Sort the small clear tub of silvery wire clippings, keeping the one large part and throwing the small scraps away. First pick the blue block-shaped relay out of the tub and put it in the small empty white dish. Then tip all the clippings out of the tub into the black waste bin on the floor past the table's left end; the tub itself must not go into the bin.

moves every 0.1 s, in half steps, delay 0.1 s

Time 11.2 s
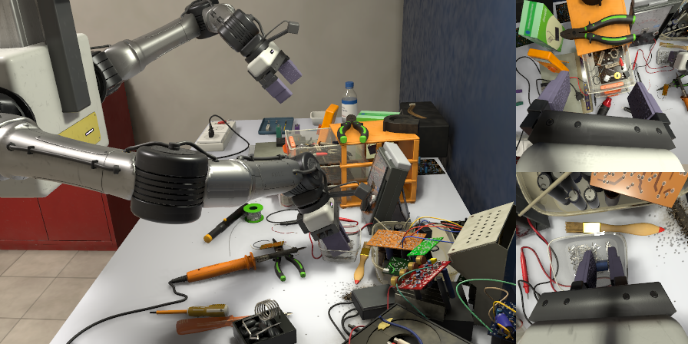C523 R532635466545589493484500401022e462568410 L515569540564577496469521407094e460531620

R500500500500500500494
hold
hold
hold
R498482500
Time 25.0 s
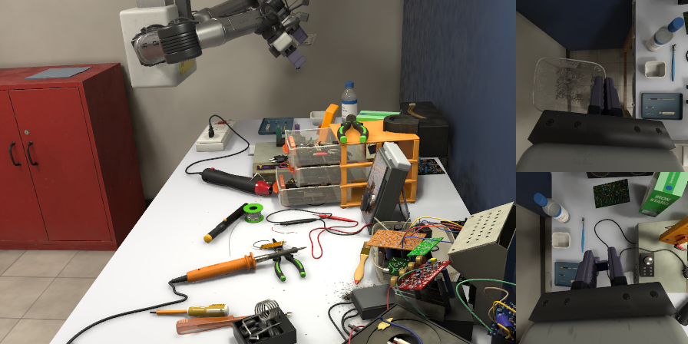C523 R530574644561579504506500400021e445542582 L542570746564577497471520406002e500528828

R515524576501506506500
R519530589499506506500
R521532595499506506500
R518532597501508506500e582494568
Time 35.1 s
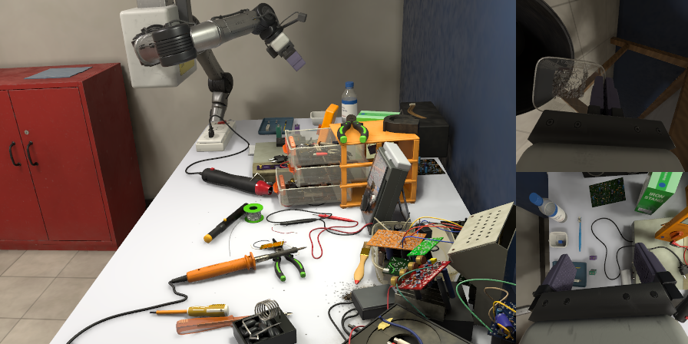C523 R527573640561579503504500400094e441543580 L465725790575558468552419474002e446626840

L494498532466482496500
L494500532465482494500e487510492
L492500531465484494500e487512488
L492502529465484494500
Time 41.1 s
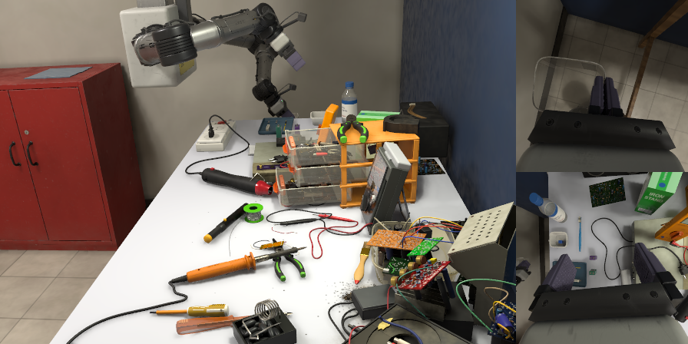C523 R527573640561579503504500400094e441543581 L528654765562578508497513401002e498579833

L537398480510514499500
L531398478508512499500
L527396477504510500500
L519394474502510500500
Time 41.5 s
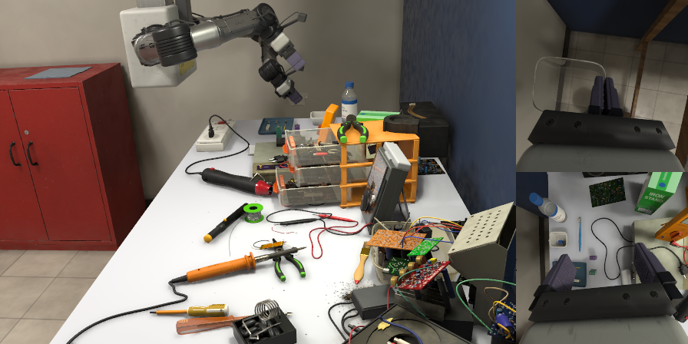C523 R527573640561579503504500400094e441543581 L536632761563577508487520403002e502565832

L513392475500510500500
L509392475500508500500
L509392475500506500500e501434492
L509392473500508500500e499432490
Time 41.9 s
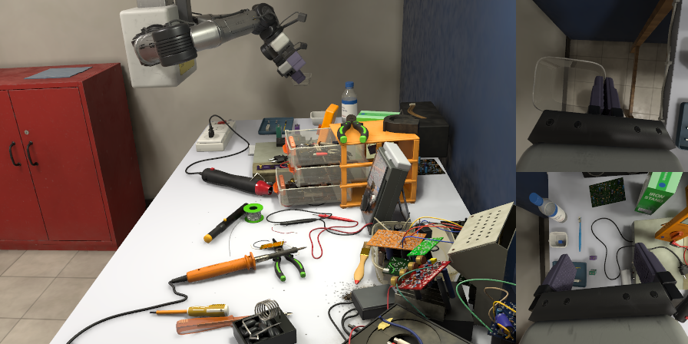C523 R527573640561579503504500400094e441543581 L539609756564577504480521404002e502552832

L509392473500508500500
L509394473498508500500
L507400475498506500500
L507408479500506500500
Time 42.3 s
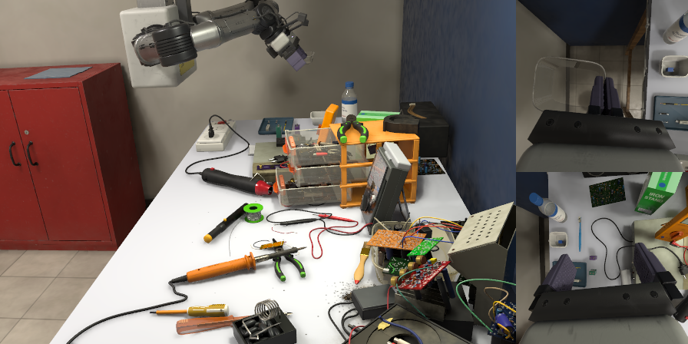C523 R527573640561579503504500400094e441543581 L541586750564577500475520405002e502538830

L506430483
L503456488500504498500
L501478494
hold
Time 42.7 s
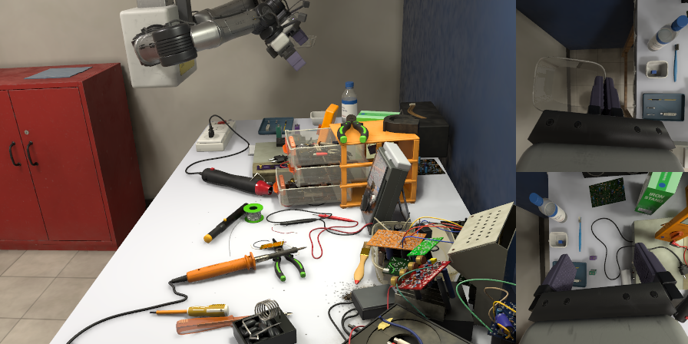C523 R527573640562579503504500400094e441543581 L542571746564577497472520406002e501531828

hold
hold
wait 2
B500498500
B500493500
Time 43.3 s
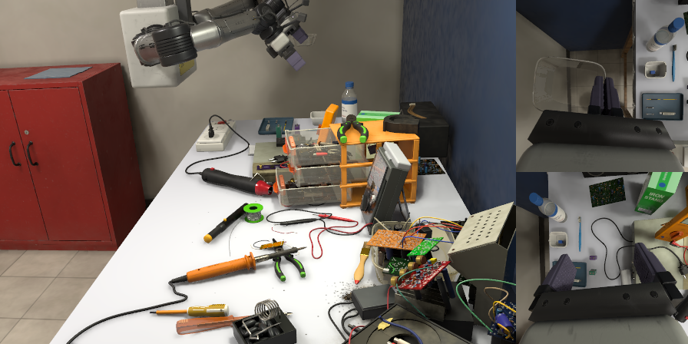C523 R527573640561579503504500400094e441543581 L542570746564577497471520406002e501531828

B500487500
B500481500
B500475500
L500500498 B500470500
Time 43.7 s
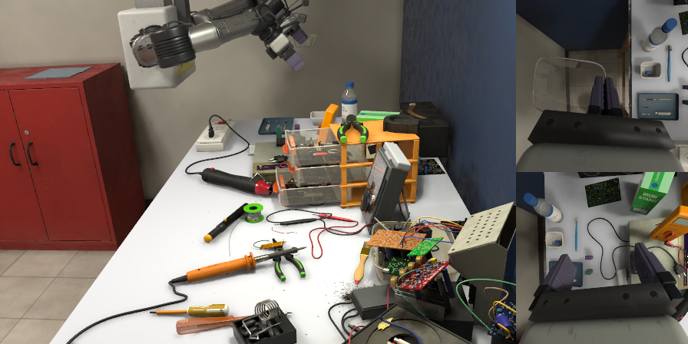C523 R527573634561579503504500400094e441543576 L541570740564577497471520406002e500531823

B500465500
B500461499
B500456499
B500452500
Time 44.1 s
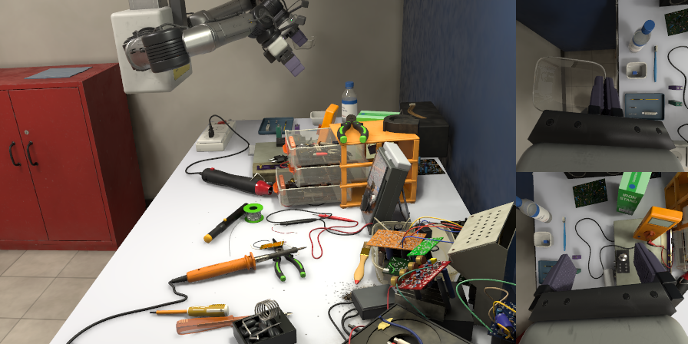C523 R524573618561579503504500400094e439543561 L539570724564577497471521406002e498531809

B500448500
B500444499
B500440499
B500436500
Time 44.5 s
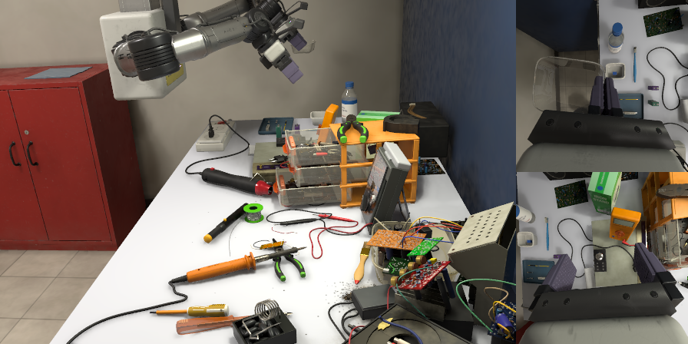C523 R521573595561579503504500400094e436543540 L536570702564577497471521406002e495531787

B500433500
B500431499
B500430499
B500427500
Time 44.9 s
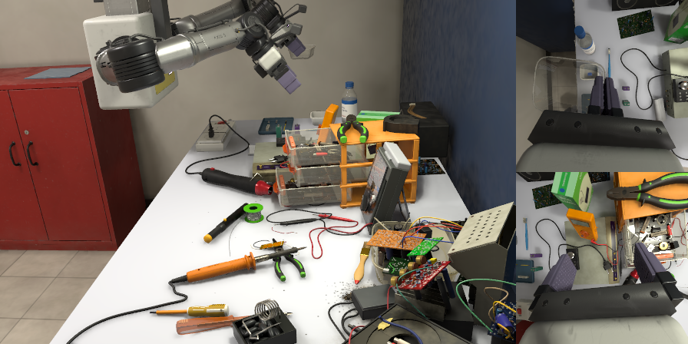C523 R517573566561579503504500400094e432543512 L532570673564577497471520407002e492531759

B500426500
B500425499
B500425499
B501425500
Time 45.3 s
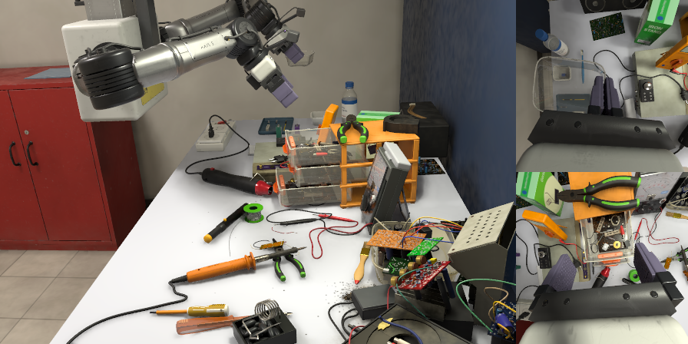C523 R513573535561579502503500400094e427543480 L528570641564577497471520407002e488531727

B501424500
B500425499
B500426499
B500428499
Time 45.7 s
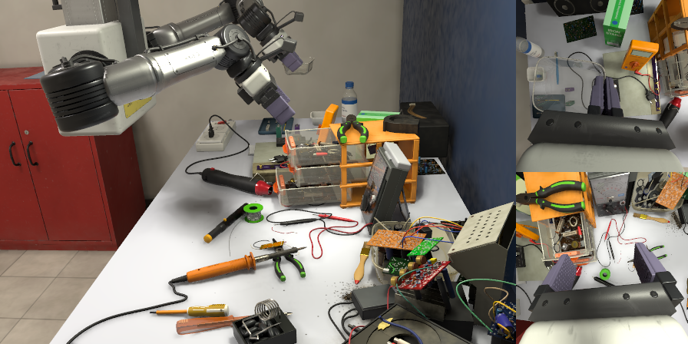C523 R508573502562579502503500400094e423543448 L524570609564577497471520407002e484531695

B500429500
B501431500
B501434500
B500437499
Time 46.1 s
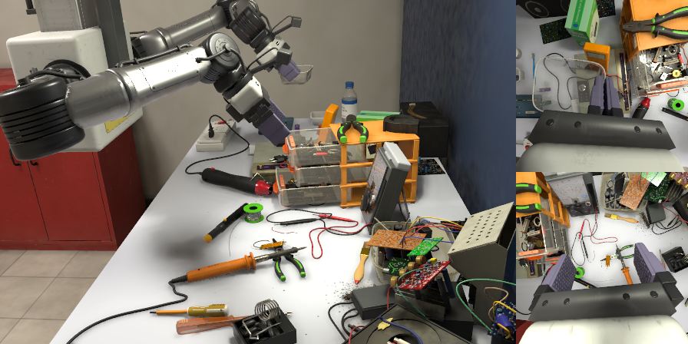C523 R504573472561579502503500400094e418543418 L520570579564577497471520407002e480531665

B500440499
B500444499
B501448500
B501452500
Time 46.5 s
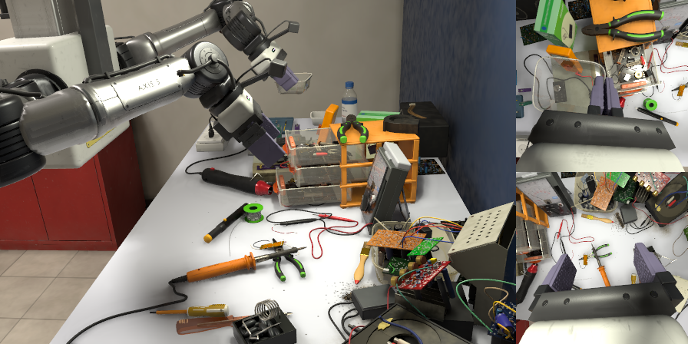C523 R500573447561579502503500400094e414543392 L516570553564577496470520407002e476531639

B500456500
B500461499
B500466500
B500471500
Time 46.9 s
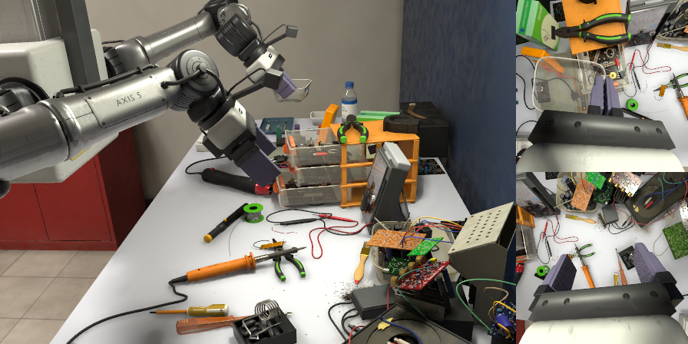C523 R498573429561579502503500400094e412543373 L514570535564577496470520407002e474531620

B501477500
B501482500
B500487500
B499492500
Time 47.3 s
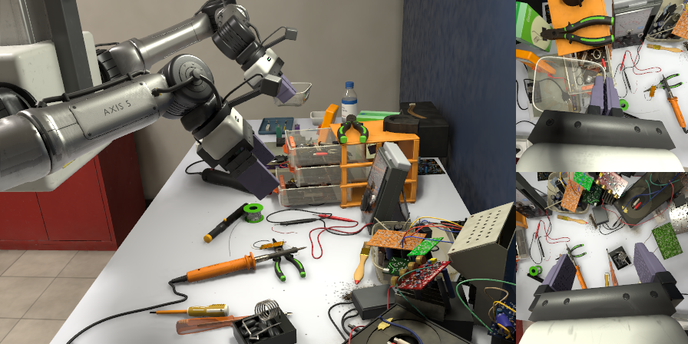C523 R497573420562579502503500400094e411543363 L513570526564577496470520407002e473531609

hold
hold
hold
hold
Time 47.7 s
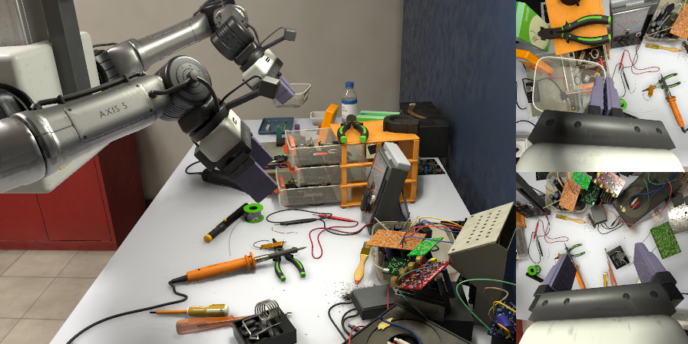C523 R497573419562579502503500400094e410543361 L512570525564577496470521407002e472531608

hold
L502502480
L508504461
L513506433500498500500
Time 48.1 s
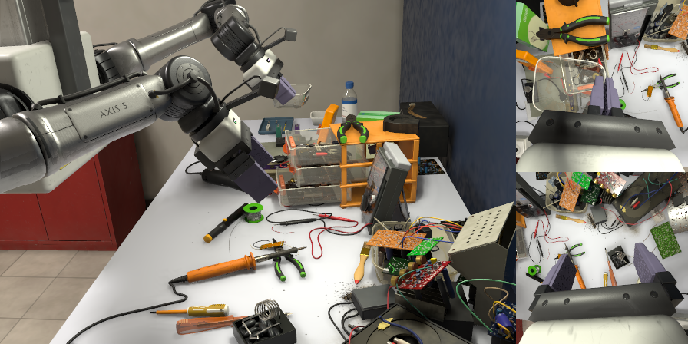C523 R496573419561579502503500400094e410543361 L513570523564577496470520407002e473530606

L518508411
L519510398500498500500
L520510394500498500500
L520510394500498500500
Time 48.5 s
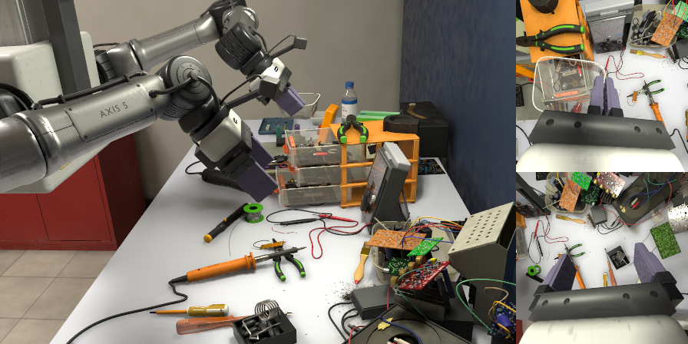C523 R497573419561579502503500400094e410543361 L516572504564577498472521406002e480530589

L522510394500498498500
L522512394500498498500e510502388
L520516396500496500500
L521530402
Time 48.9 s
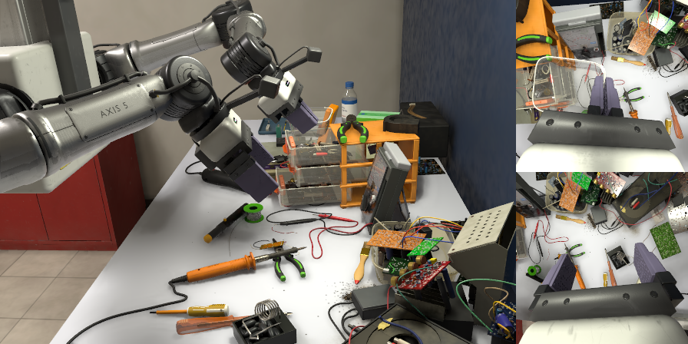C523 R497573419561579502503500400094e410543361 L521575481564577500474521406002e484532565

L522548412500498500500
L520564432500498498500
L517574452500498498500
L517582470498498500500
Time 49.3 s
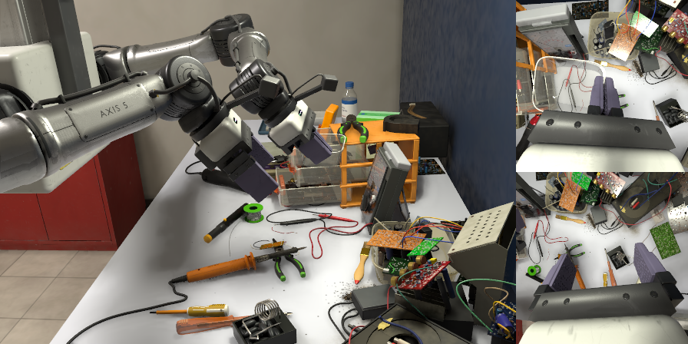C523 R497573419561579502503500400094e410543361 L524586464564577501476521405002e483538545

L516586484500498500500
L513590489500498500500
L513590491
L513588493500498500500e496546477
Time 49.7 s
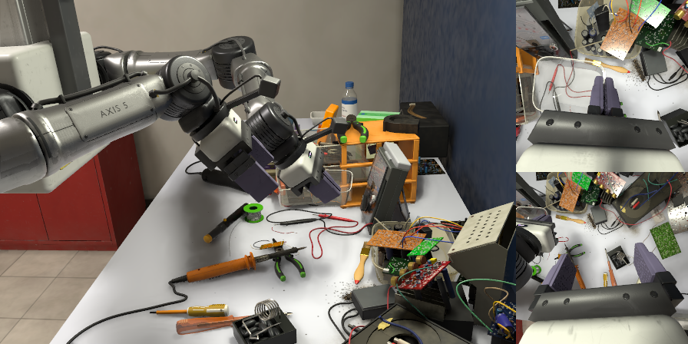C523 R497573419561579502503500400094e410543361 L528605460563577502478521405002e483550538

L511582493e492544477
L509562495
L504544496500498500500
L502522498
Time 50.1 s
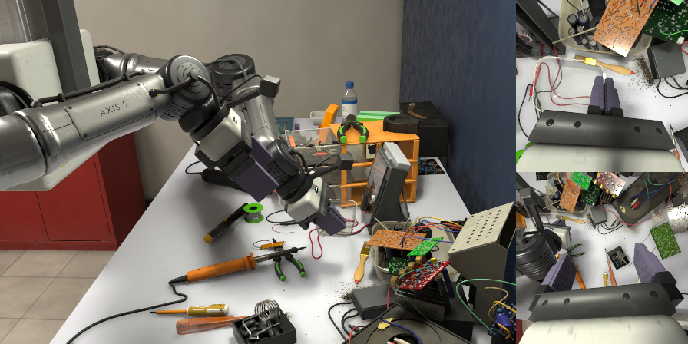C523 R497573419561579502503500400094e410542361 L530620458563577503479521405002e482560533

hold
L502500500
hold
hold
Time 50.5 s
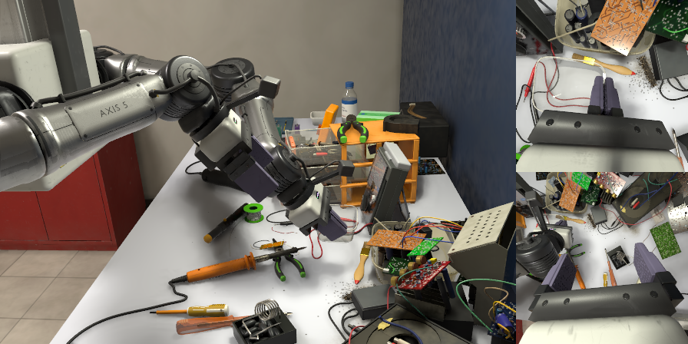C523 R497573419561579502503500400094e410543361 L530622458563577504479521404002e481562532

L502512500
L506526501
L508534501
L508536499498502498500
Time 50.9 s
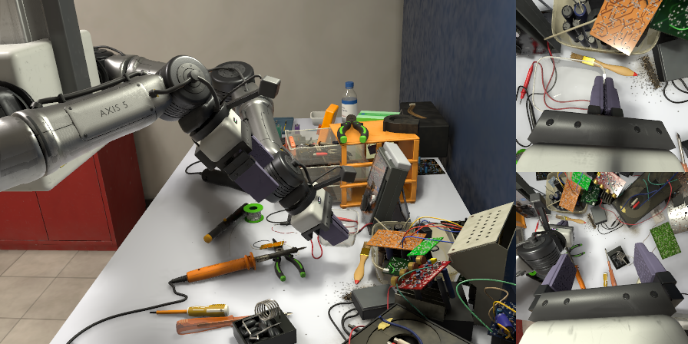C523 R497573419561579502503500400094e410543361 L531626458563577504479521405002e481564532

L506532501
L502526500
L502520500
L502518500
